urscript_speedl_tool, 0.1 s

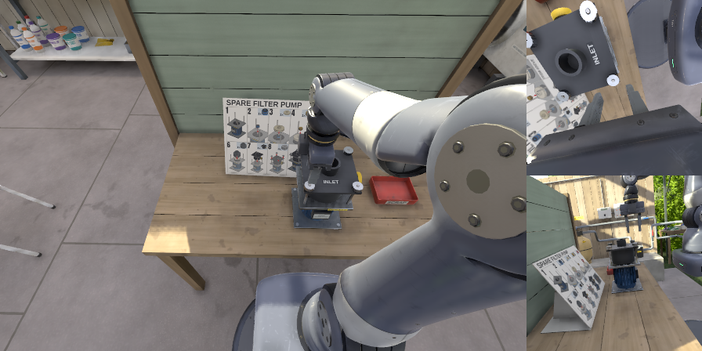R 123 482 364, 0 100 -1, -5 -1 -100, 44. Base. Camera 799, 0 81 59, 100 0 0

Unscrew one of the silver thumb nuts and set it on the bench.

speedl(in_tool([0.009, -0.010, 0.119, 0.01, 0.00, 0.55]), a=5)
rq_move(152)
set_base([0.000, 0.000, 0.00])
